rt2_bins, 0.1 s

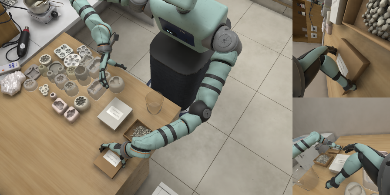R 513 -75 160, 0 82 -57, 100 0 0, 81, tips 12 -19 99, 18 97 100, 3 97 101. L 769 100 11, 50 -1 -87, 0 100 -1, 81, tips 13 18 98, 17 -97 98, 3 -97 100. Camera 876 373 1031, -37 -29 -88, -61 80 -1

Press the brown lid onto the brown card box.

0 128 128 128 128 128 128 0 128 128 128 128 128 128 128 128 128 128 128 129 129 127 128 0 128 128 128 128 128 128 128 128 128
